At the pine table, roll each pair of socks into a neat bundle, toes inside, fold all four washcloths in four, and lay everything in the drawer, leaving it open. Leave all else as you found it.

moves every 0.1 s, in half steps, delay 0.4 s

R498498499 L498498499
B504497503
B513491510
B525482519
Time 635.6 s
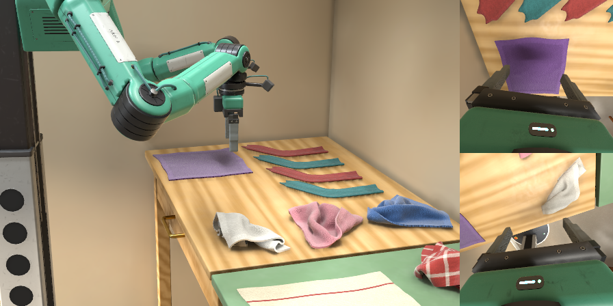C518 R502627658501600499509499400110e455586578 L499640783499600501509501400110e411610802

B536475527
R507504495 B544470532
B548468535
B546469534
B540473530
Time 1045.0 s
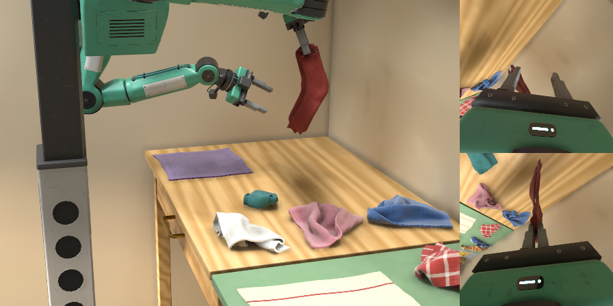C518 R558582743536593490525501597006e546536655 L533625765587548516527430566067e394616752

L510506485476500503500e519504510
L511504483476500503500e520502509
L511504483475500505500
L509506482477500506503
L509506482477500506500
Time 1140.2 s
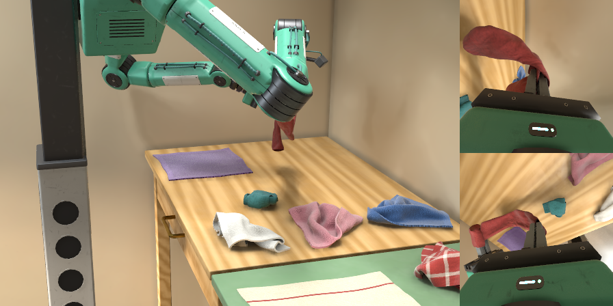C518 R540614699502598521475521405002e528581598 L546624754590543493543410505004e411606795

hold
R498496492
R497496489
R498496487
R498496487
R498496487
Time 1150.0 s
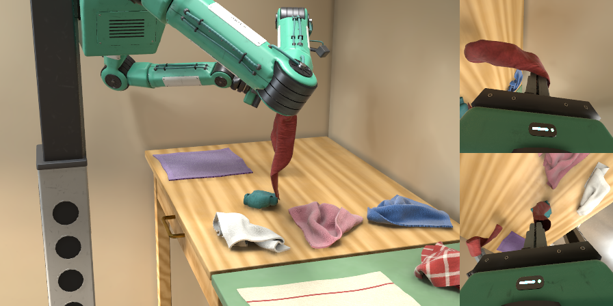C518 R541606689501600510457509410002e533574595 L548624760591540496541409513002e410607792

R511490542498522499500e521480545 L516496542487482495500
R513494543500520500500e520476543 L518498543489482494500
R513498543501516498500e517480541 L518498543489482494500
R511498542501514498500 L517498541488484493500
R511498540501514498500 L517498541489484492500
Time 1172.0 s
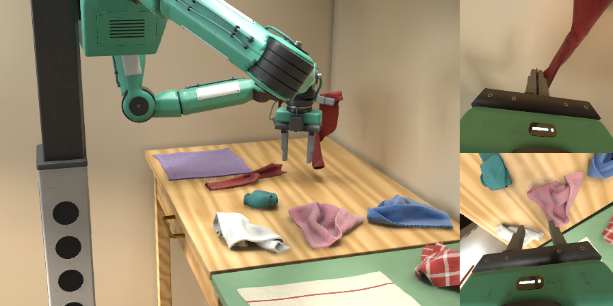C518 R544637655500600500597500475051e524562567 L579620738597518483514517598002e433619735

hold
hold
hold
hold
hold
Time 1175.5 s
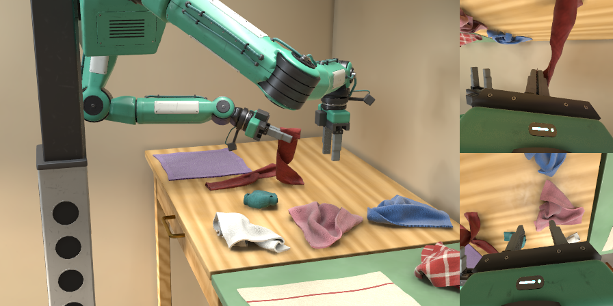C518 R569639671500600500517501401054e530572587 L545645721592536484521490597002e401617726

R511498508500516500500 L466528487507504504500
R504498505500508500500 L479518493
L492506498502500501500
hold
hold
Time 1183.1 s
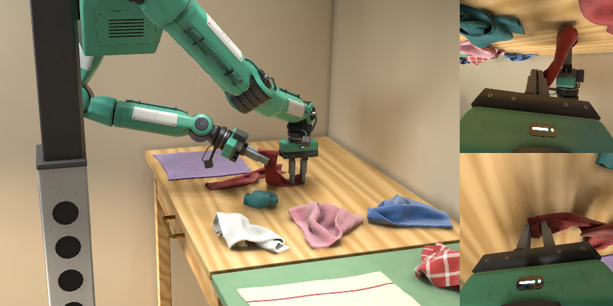C518 R553680736500600499405500470022e512592659 L529658713589542484524485596002e389613722

R499502497
hold
R499504497500500500494
hold
R498502499500500500497
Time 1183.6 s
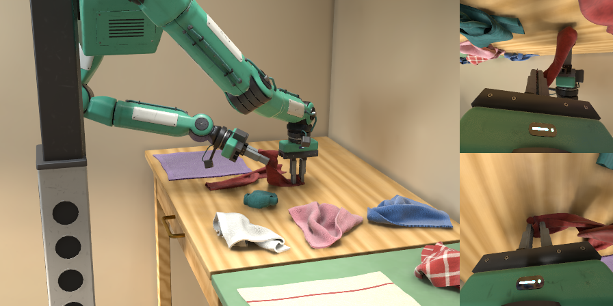C518 R554680735501600500405501470015e512592659 L529658713589542484524485596002e389613722

hold
R498504499500502500504
hold
R497502496501500498497
hold
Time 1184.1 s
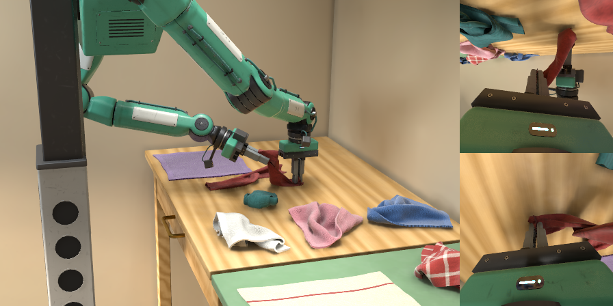C518 R554680736500600499405500470005e512592659 L529658713589542484524485596002e389613722

hold
R498504499
R498504499500500500497
hold
hold
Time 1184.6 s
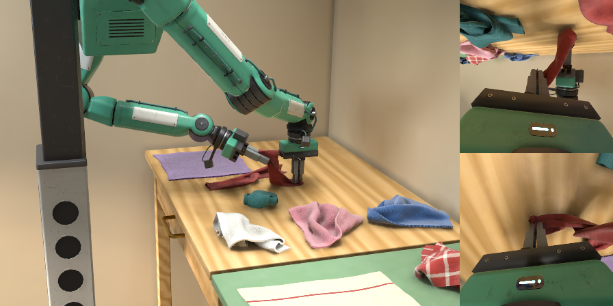C518 R554680735501600500404501471004e512592658 L529658713589542484524485596002e389613722

R498502499500500500504
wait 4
R498478499502494501500
R498452499502490501500 L499500497
R499438502502488501500
R499438502502488501500 L498498495502500501500
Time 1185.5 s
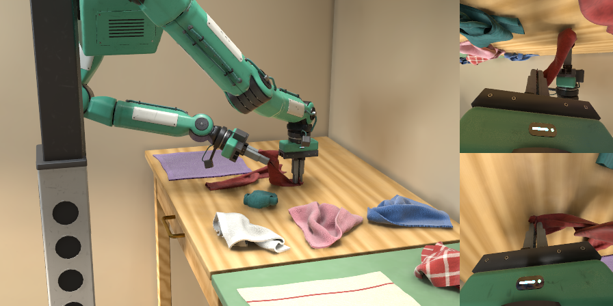C518 R554680736501600499404500471004e512592659 L529658713589542484524485596002e389613722

R499442502500486500500
R500448504500486500500
R502452505500478500500e522484493
R502454505502470501500e524482493 L500498500
R500456504502466501500 L503498499
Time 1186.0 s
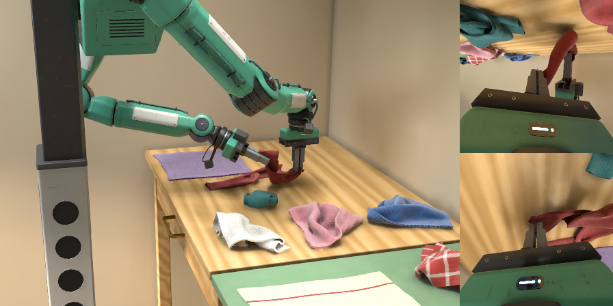C518 R554667736500600501408500462004e516592652 L529658713589542485524484596002e389613721

R499458506499466502500 L503498499498498499500
R501460507499464502500 L502498501
R502460510500464500500 L502498501
R502462508500466500500 L503498499
R502464508500466500500 L504498500
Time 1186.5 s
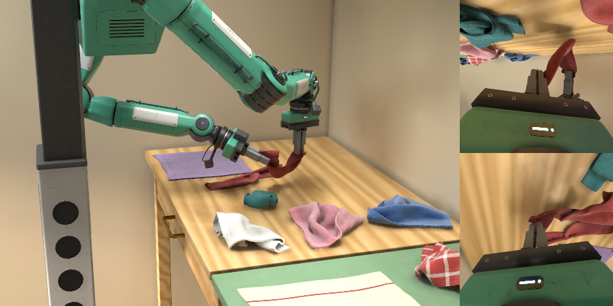C518 R554655737500600501420501440004e521588651 L530658713589542485524484596002e390613721

R502464510502466501500 L504496500
R502466510502466501500 L504496502497500501500
R502466508500464500500e520474506 L504496502
R502468505500464500500 L506496501
R502468505500466500500 L506496501
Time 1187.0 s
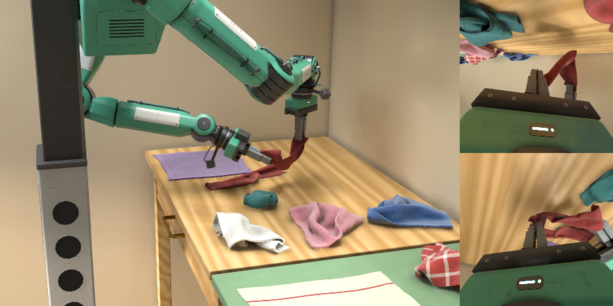C518 R555645740500600500444500417003e525583652 L531658713589542485523485596002e391613720

R500468504501466503500 L506498501
R500468504500466500500 L506498501500498500500
R502470501500466500500 L506496501
R500470500500464500500 L506496501499500502500e510504507
R501470498502464501500 L506494501e510506512
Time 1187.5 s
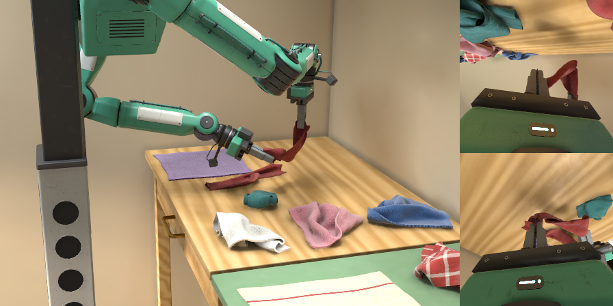C518 R556636742500600501473501404003e529578653 L533657714589542485523487596002e393614720

R500472500502464501500 L505494503e510504507
R500472500500464500500 L504496505497500501500e510504503
R500470500500464500500 L505494507e512504504
R500472500500464500500 L507494508e511504506
R501472498500464500500 L507492508500502500500e512504507
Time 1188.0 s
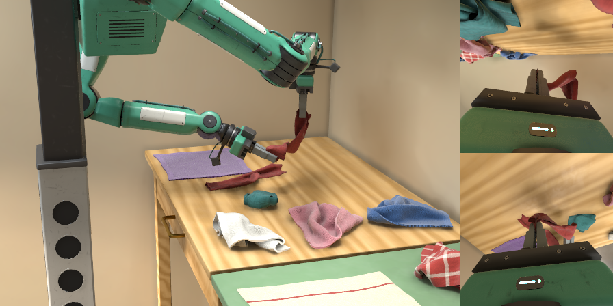C518 R556629743500600501506501400003e532573652 L535656714589543485523487597002e395614721

R499474497499464502500 L506492510499502502500e512504507
R501474498500464500500 L508492511e512504507
R501474498502466501500 L507492513e511504508
R499476497502466501500 L507492513499500502500e511504508
R499476497500464500500 L507490513
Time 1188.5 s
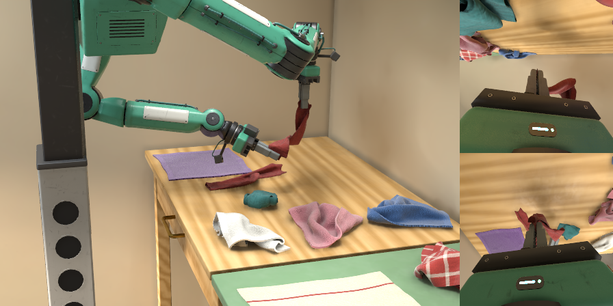C518 R557622743500600501536501407003e535569652 L537655716589543484523489597002e396615722

R499476497500464500500 L507490513
R499478497500464500500 L509490514
R499478497500464500500 L509490514497500501500
R499478497500464500500 L508490515
R500480496500464500500e511478497 L508490515499502502500
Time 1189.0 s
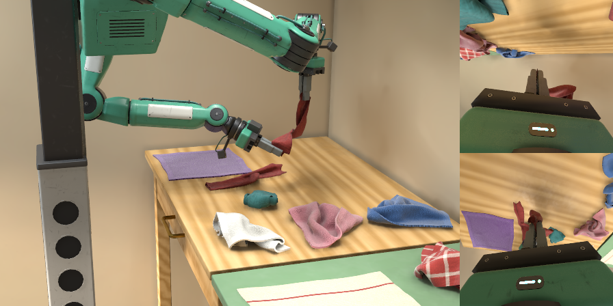C518 R557615743500600501567500426003e538563651 L540653720588545483523490597002e399616724

R500482496500466500500 L508490515
R499486497502478501500 L504492509
hold
R496498498500500500500
hold
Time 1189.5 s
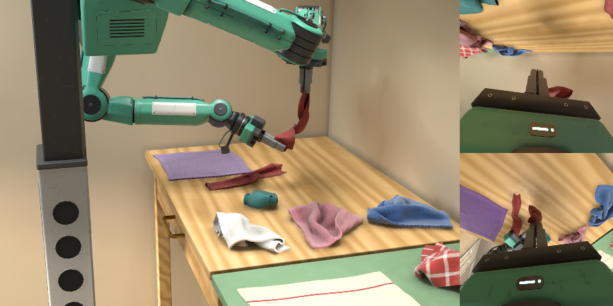C518 R557610742500600500588500453003e541558650 L542651725587545482524492597002e402617727

hold
R498492499498486499500 L513480527497500505500
R498484499496470498500 L527460555494500511500
R500480500495464497500 L536450569493502512500e556514543
R500480500494466499500 L533452565493502512500e556512548
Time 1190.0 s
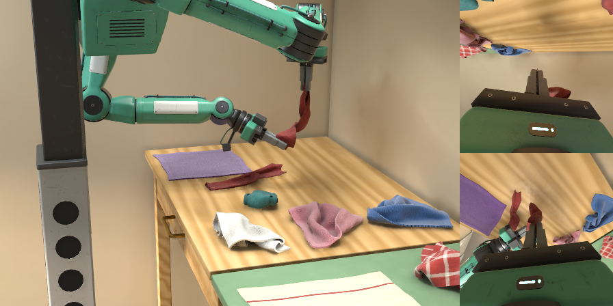C518 R557609742500600501591500458003e541558650 L543650725587545482524492597002e402617727

R498480499494466499500 L523464546495500509500e543508534
R496480498495466497500 L510478524e525504518
R496480498495464497500 Le511502508
R496480498495464497500 L498494499500500500500
R498480499495466497500
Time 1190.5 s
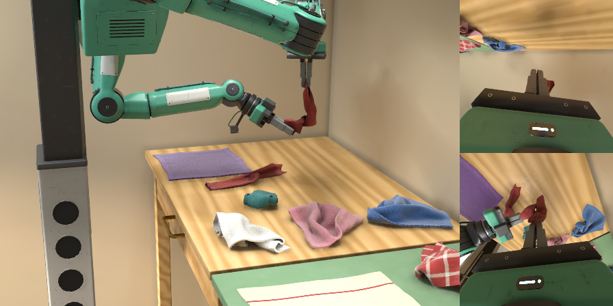C518 R558606742502600497599498484003e542554652 L550640740583552479525499597002e413620736

R498482499495466497500
R498482499495466497500
R499480497495466497500
R499480497495466497500
R498482499494466499500
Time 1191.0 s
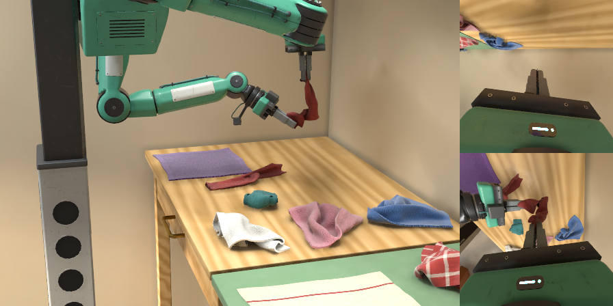C518 R557601742507599493598494516003e543549654 L551639742582553479525500597002e414620737

R498482499494466499500e504474505
R498480499496464498500
R498480499496464498500
R499482497495466497500
R499482497495466497500
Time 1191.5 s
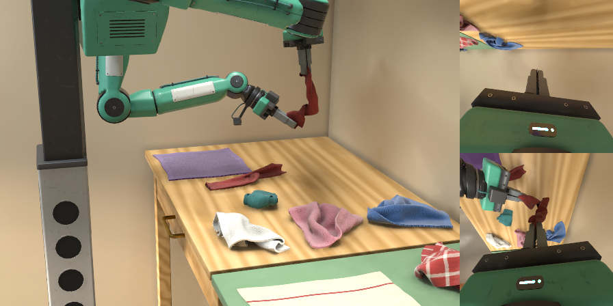C518 R557597742512599490589494544003e544545654 L551639742582553479525500597002e414620737

R498480499495466497500
R498480499495466497500
R496482498494466499500
R498480499494466499500
R498480499496466498500
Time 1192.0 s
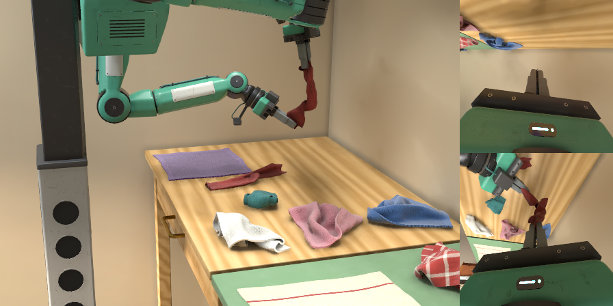C518 R558592742518598490568495573003e546538654 L551639742582553479525500597002e414620737

R498482499496464498500
R499482497495466497500
R499488497496480498500
hold
R496498498
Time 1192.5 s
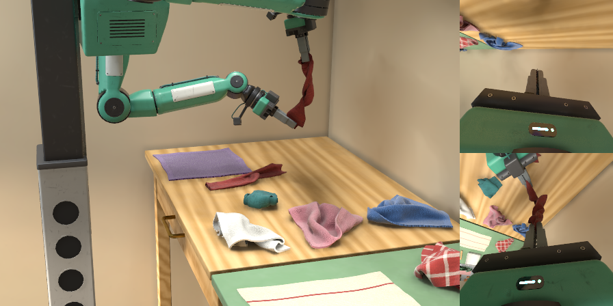C518 R557587743523597492541498591003e547534653 L551639742582553479525500597002e414620737

R496498498
hold
hold
hold
R497498496
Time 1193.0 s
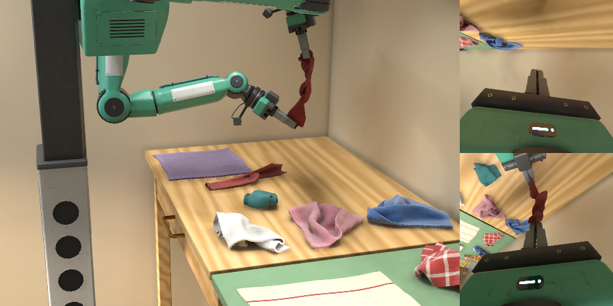C518 R558585742525597493529499596003e547533653 L551639742582553479525500597002e414620737

hold
hold
hold
R496500498509538496500 L498500499503500499500
R496500498520576492500e497516501 L498500499504498500500
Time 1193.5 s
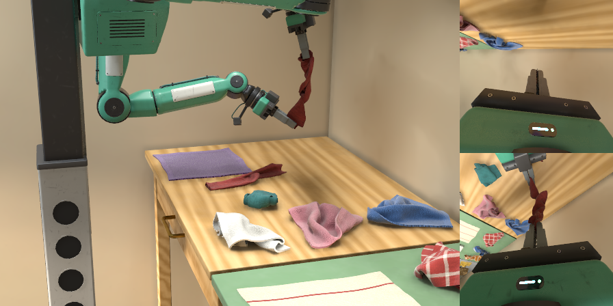C518 R557585742525597493529499596003e547533653 L551639742582553479525500597002e414620737

R498498499523590492500 L498500499505496498500
R499496497523592492500 L498500499505494498500
R497500496523592492500 L499500497505494498500
R498498499524592490500 L499500497505494498500
R496498498524594490500 L498500499507494499500
R496498498524592490500e494524503 L498500499507494499500
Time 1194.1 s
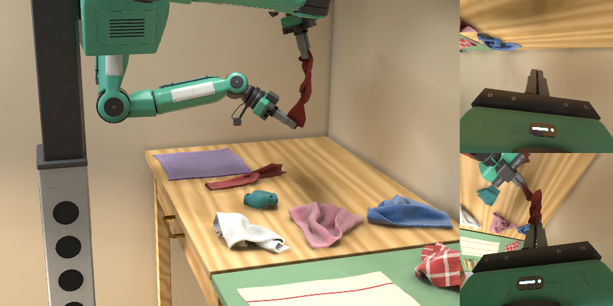C518 R557585742525597493573486567003e546537653 L551639742583553482523497597002e414620734

R496498498523592492500e496516500 L498500499505494498500
R498498499524594493500e500500500 L498500499505494498500
R499498497524594490500 L498500499507492499500
R499498497521586491500e501496498 L498500499
R496500498514554494500e504484500 L498500499503496499500
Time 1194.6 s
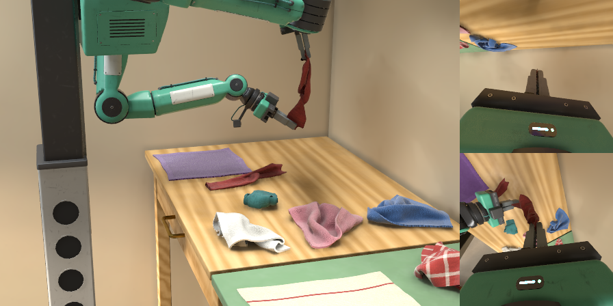C518 R557586742525596493595474484003e545544654 L551640742584553490517491598002e413619728

R499498497
hold
hold
hold
Le500504525
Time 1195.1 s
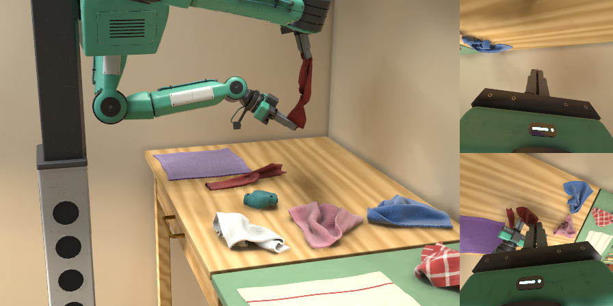C518 R557586742526596493562478424003e545542653 L551640742585553496513487598002e413618723

Le498508551
R497498501 L499498497e496508563
R497498501500502500500 Le498506567
R498498499503512499500 Le500504556
R498498499511546497500 L496498498504498502500e501502528
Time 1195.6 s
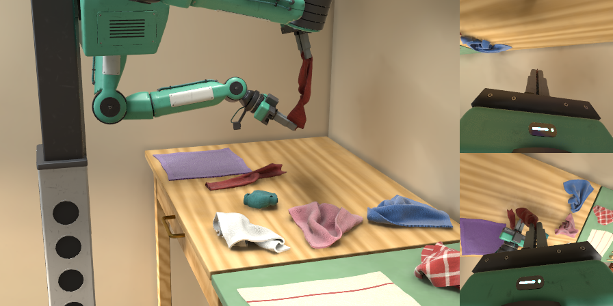C518 R557586742525596493562478425003e545542653 L551640742585553496513487598002e412619728

R498496499520580492500e498504504 L495498497506494501500e503502499
R496496498524592490500e499502502 L496498498507492499500
R497496496524592490500e500500500 L497500496507494499500
R499498497524592493500e500500500 L499500497506494501500
R499498497524592493500 L498500499506494501500
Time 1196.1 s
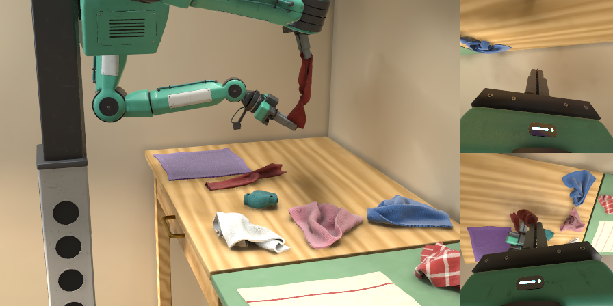C518 R557586743525597492534484407003e545543654 L551640742585553499511485598002e411620738

R498498499524594490500e500500500 L498500499506494501500
R496500498522594489500e501494503 L498500499507494499500
R498496499523592492500 L498500499507492499500
R496498498524592493500 L498500499506492501500
R497500496524594490500e490530502 L498500499506494501500
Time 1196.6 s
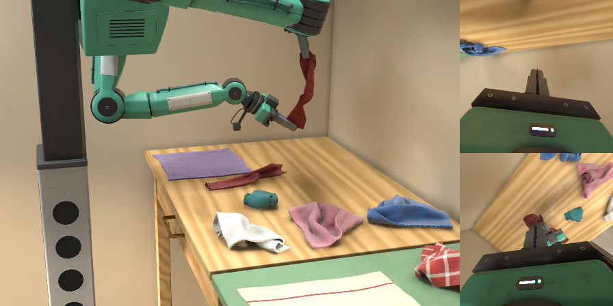C518 R557586743525597493451506413003e545544654 L551641742584554507505479598002e412619731

R499500497519582490500 L498500499506494501500
R498498499512546495500
hold
R498498499500502500500
hold
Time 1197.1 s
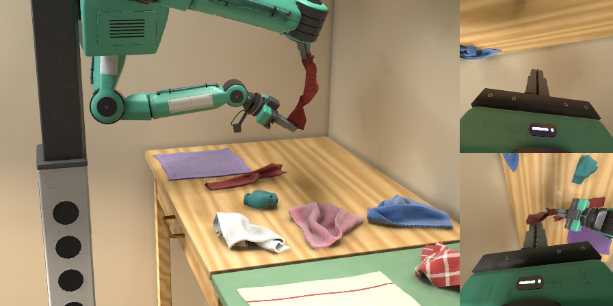C518 R558585742525597493405523481003e543549655 L551641742583553515500474597002e412618723

hold
L498498499500500500510
L498498499500500500508
L498498499500500500510
hold
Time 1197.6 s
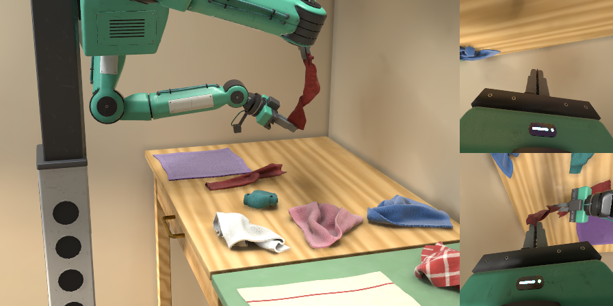C518 R558586742525597493404524487003e543550655 L551641742583554515499473596002e412618722

hold
hold
hold
R496498498
hold
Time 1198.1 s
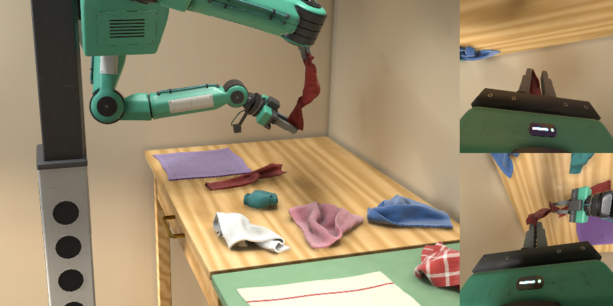C518 R558586742525597493404524487003e543550655 L551641742583554515499474596021e413618722

hold
hold
hold
hold
hold
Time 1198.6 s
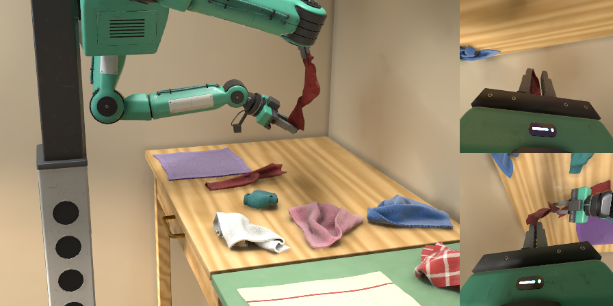C518 R557585742525597493404524487003e542550655 L551641742583554515499474596021e413618722

hold
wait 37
L498498499500500500510
hold
hold
hold
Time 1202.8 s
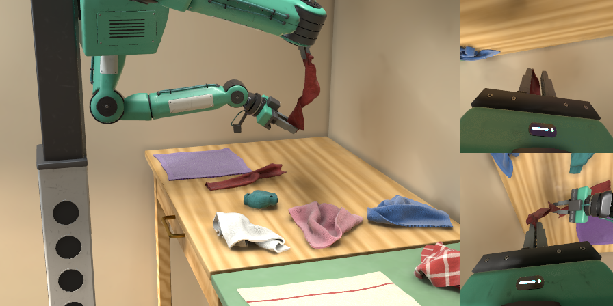C518 R557586742525597493404524487003e542550655 L551641742583554515499474596021e413618722

L496498498501500498504
L480484496
L454468489500500500505e461496497
L435456486
L429456489500500500504
